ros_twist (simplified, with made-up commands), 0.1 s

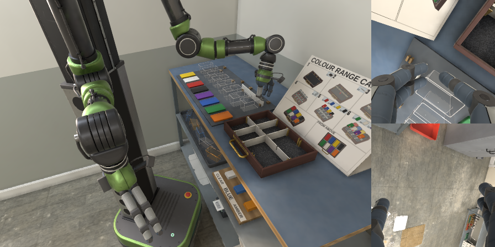R 294 -426 174, 46 -31 -83, 69 -47 56, 126, tips 0 -75 146, 12 74 147, -12 74 147. L 526 317 102, 12 24 -96, -42 -87 -27, 16, tips 0 17 146, 12 -16 147, -12 -16 147. Base. Camera 513 -628 643, -31 73 -60, 94 33 -9

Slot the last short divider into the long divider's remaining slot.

right_twist: {linear: {x: 0.000, y: 0.000, z: 0.000}, angular: {x: 0.00, y: 0.00, z: 0.00}}
right_gripper: {position: 0.126}
right_thumb: {thumb_x: 0.000, thumb_y: 0.000, thumb_z: 0.000}
right_index: {index_x: 0.000, index_y: 0.000, index_z: 0.000}
right_middle: {middle_x: 0.000, middle_y: 0.000, middle_z: 0.000}
left_twist: {linear: {x: -0.042, y: 0.115, z: -0.001}, angular: {x: 0.10, y: -0.05, z: -0.68}}
left_gripper: {position: 0.017}
left_thumb: {thumb_x: 0.000, thumb_y: 0.000, thumb_z: 0.000}
left_index: {index_x: 0.000, index_y: 0.000, index_z: 0.000}
left_middle: {middle_x: 0.000, middle_y: 0.000, middle_z: 0.000}
cmd_vel: {linear: {x: 0.000, y: 0.000}, angular: {z: 0.00}}
